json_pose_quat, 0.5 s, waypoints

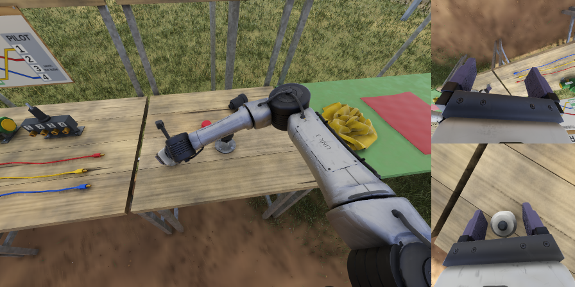R 613 -125 60, 62 12 -78, 18 -98 0, 68. L 380 441 385, 5 -2 -100, 90 43 4, 94. Base. Head -39 53. Camera 218 -47 586, 47 -38 -79, -63 -78 0
{"right": {"position": [0.613, -0.125, 0.060], "rotation": [0.033, -0.938, -0.086, -0.333], "gripper": 0.068}, "left": {"position": [0.380, 0.441, 0.385], "rotation": [0.027, 0.535, 0.844, 0.005], "gripper": 0.094}, "base": [0.000, 0.000, 0.000], "head": [-0.680, 0.918]}

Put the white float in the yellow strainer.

{"right": {"rotation": [0.032, -0.938, -0.087, -0.334], "gripper": 0.038}}
